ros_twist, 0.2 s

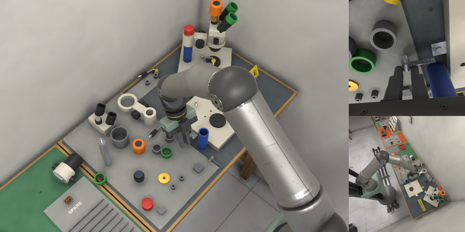R 507 -81 30, -36 7 -93, -21 -98 0, 12. Base. Camera 112 415 1118, 37 -42 -83, -74 -67 1

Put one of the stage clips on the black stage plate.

twist: {linear: {x: 0.029, y: -0.139, z: 0.063}, angular: {x: -0.06, y: -0.03, z: 0.26}}
gripper: {position: 0.000}
cmd_vel: {linear: {x: 0.000, y: 0.000}, angular: {z: 0.00}}
